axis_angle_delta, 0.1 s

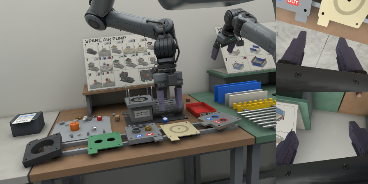R 416 -288 1135, 60 -8 -79, -17 96 -23, 94. L 113 104 1003, -15 1 -99, 6 -100 -2, 57. Base. Camera -651 367 1268, 95 -18 -24, -21 -97 -9

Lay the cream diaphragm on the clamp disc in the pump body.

right position: 0.0 0.0 0.0; rotation: 0.49 -0.84 0.25 0.1
left position: -1.4 -0.3 -4.9; rotation: -0.21 0.28 -0.94 4.3
base: 0.0 0.0 0.0
